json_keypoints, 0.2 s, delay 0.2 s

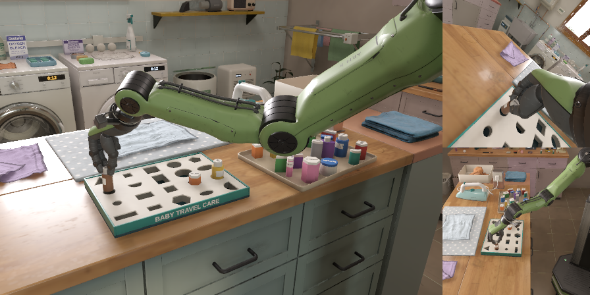R 628 -469 85, 2 -4 -100, 68 -73 4, 9, tips 15 34 124, 24 58 125, 6 59 124, -10 43 56. Base. Camera 454 326 467, -10 -92 -39, -100 10 2
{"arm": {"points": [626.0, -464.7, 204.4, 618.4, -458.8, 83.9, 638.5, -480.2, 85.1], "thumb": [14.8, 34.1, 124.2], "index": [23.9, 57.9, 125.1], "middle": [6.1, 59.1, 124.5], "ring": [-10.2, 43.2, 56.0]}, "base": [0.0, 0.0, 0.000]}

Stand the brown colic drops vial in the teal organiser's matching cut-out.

{"arm": {"points": [628.9, -465.0, 197.6, 621.6, -461.9, 77.4, 635.3, -476.4, 77.9], "thumb": [16.1, 44.4, 121.1], "index": [22.4, 52.0, 122.9], "middle": [5.9, 55.4, 122.8], "ring": [-10.2, 42.4, 56.6]}}
